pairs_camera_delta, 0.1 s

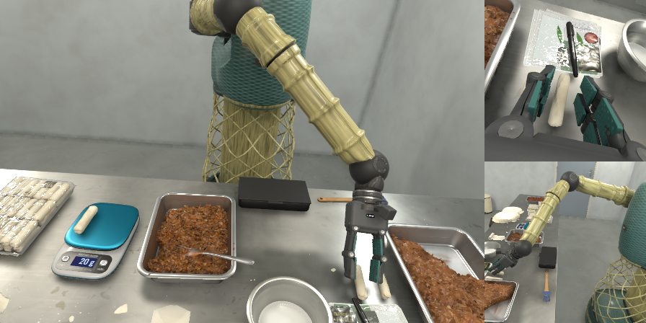R 259 236 702, -14 96 -23, -99 -13 7, 41. Camera 598, 8 -84 -54

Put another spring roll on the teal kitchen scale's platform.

position x=-1 y=+9 z=+2 rotation rx=-0.1 ry=+0.0 rz=-0.1
